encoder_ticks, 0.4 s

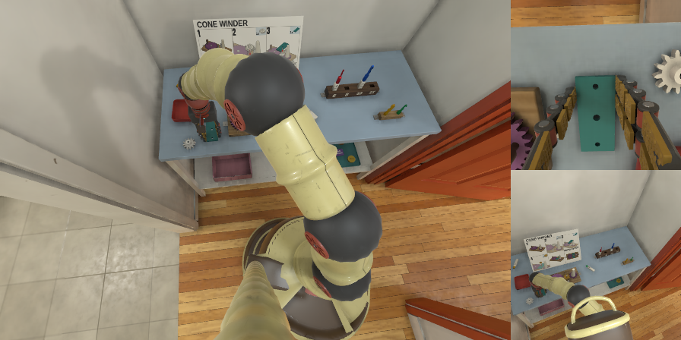R joints -51 28 24 82 0 47 30, 430 496 22, 0 -1 -100, -36 93 -1, 49. Torso joints 42. Camera 30 210 787, 35 8 -93, 23 -97 0
1465,2362,2323,2977,2046,2578,2395,49,42

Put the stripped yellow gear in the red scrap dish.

1465,2363,2325,2978,2045,2575,2395,63,42
